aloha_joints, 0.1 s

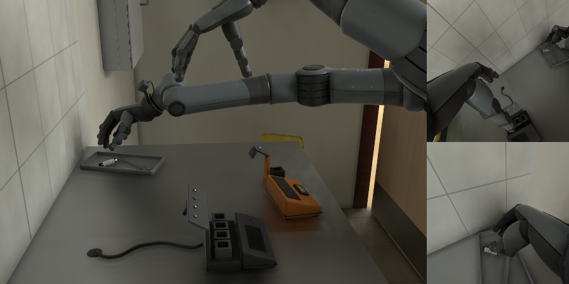R joints 72 51 -69 42 74 -33 74, 857 -413 60, 48 45 -76, 69 -72 1, 22, tips 17 27 124, 25 67 124, 6 66 125, -13 41 66. L joints 114 30 -63 58 -105 93 -129, 597 -91 311, 0 0 -100, -100 0 0, 96, tips 17 13 122, 29 -106 123, 6 -107 125, -18 -107 121. Torso joints 580. Camera 635 720 481, -4 -94 -35, -100 5 -1
[1.987, 0.517, -1.098, 1.005, -1.826, 1.621, -2.251, 1.00, 0.017, 0.013, 0.122, 0.029, -0.106, 0.123, 0.006, -0.107, 0.125, -0.018, -0.107, 0.121, 1.260, 0.891, -1.207, 0.733, 1.293, -0.570, 1.290, 0.23, 0.017, 0.027, 0.124, 0.025, 0.067, 0.124, 0.006, 0.066, 0.125, -0.013, 0.041, 0.066, 0.580]

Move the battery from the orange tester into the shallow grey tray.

[1.988, 0.516, -1.098, 1.004, -1.826, 1.622, -2.250, 1.00, 0.017, 0.013, 0.122, 0.029, -0.106, 0.123, 0.006, -0.107, 0.125, -0.018, -0.107, 0.121, 1.288, 0.993, -1.214, 0.882, 1.263, -0.632, 1.367, 0.24, 0.017, 0.027, 0.124, 0.025, 0.067, 0.124, 0.006, 0.066, 0.125, -0.013, 0.040, 0.066, 0.580]
